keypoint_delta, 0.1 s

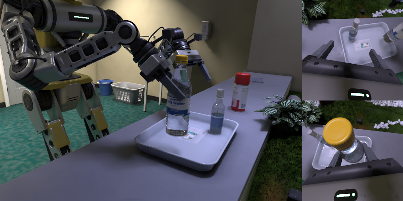R 84 140 557, 70 70 -14, -20 0 -98, 59. L 177 147 792, 39 73 -57, -82 0 -57, 110. Camera 321, 1 28 96, 100 -3 0

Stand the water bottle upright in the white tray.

R517521517497499494504499514 L500500500
